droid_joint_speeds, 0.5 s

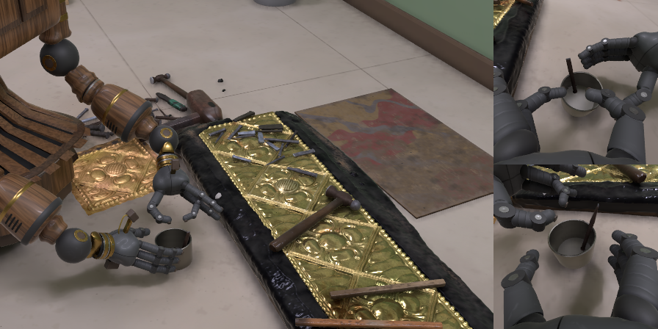R joints -2 -3 57 79 -48 -23, 461 -33 66, 47 76 -46, 85 -53 -1, 115, tips 0 -70 145, 23 63 147, 0 63 147, -23 62 147. L joints -4 -4 67 70 -48 -8, 480 33 97, 49 -72 -49, -82 -58 4, 26, tips 0 23 129, 23 -103 129, 0 -21 131, -23 -103 129. Torso joints 239. Camera 1115 -1171 1136, -30 79 -54, 94 35 0

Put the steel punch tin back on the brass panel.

[-0.38, 0.19, 0.81, -0.16, -0.16, 0.53, 0.00, 0.000, -0.002, 0.001, 0.000, 0.010, -0.002, 0.000, 0.008, -0.001, 0.000, 0.010, -0.002, -0.04, 0.02, 0.21, -0.47, -0.22, 0.24, 0.79, 0.000, 0.000, 0.000, 0.000, 0.000, 0.000, 0.000, 0.000, 0.000, 0.000, 0.000, 0.000, 0.000]
